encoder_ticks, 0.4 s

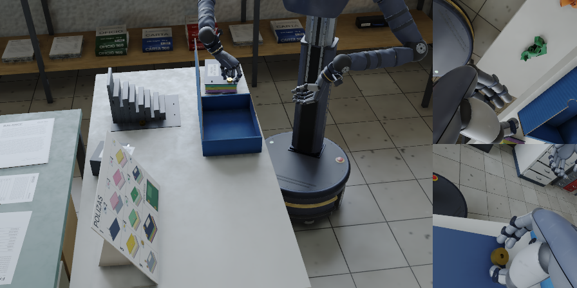R joints -16 58 -12 113 85 -65 -77, 298 -285 869, 0 -2 -100, -2 100 -2, 34, tips 15 22 124, 24 71 125, 6 71 125, -10 41 65, -21 40 59. L joints 8 42 -47 118 49 -52 157, 389 42 916, 33 -92 -21, 7 -20 98, 24, tips 15 -28 124, 21 -66 125, 4 -66 125, -12 -67 122, -28 -69 109. Torso joints 822. Base. Camera 2092 494 2046, -71 -34 -62, -42 91 -2
1861,2711,1909,3328,3017,1309,1167,34,15,22,124,24,71,125,6,71,125,-10,41,65,-21,40,59,2142,2525,1517,3394,2600,1455,3836,24,15,-28,124,21,-66,125,4,-66,125,-12,-67,122,-28,-69,109,822,0,0,2048

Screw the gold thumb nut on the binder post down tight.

2034,2689,1779,3268,3034,1113,950,21,15,26,124,24,61,126,6,62,125,-10,41,66,-21,39,60,2140,2526,1517,3395,2599,1456,3836,24,15,-27,124,21,-66,125,4,-66,125,-12,-67,122,-28,-69,109,822,0,0,2048
